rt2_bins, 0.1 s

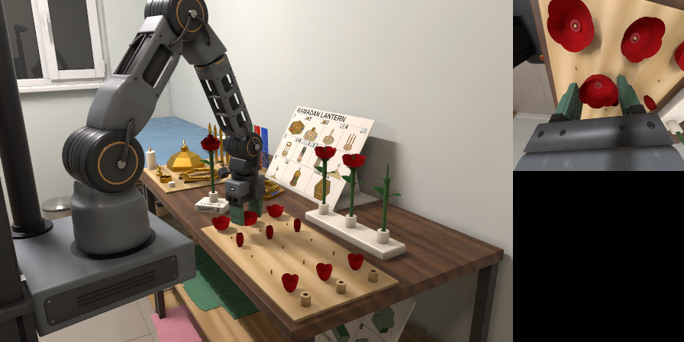R 417 51 65, 1 0 -100, 98 19 1, 56. Base. Camera -167 -760 476, 58 76 -28, 79 -61 -2

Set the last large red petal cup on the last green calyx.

0 130 124 132 128 128 135 113 128 128 128
